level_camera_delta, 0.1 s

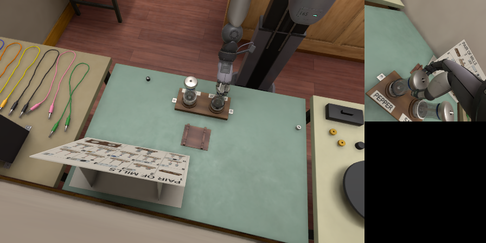R 171 714 467, 0 100 -1, -18 -1 -98, 48, tips 13 8 104, 20 69 106, 5 69 105, -8 32 49. Base. Camera 897, 1 91 41, 100 -2 0

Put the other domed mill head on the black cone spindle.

R500502500501522500485t502523496i499488499m500489498r500500500
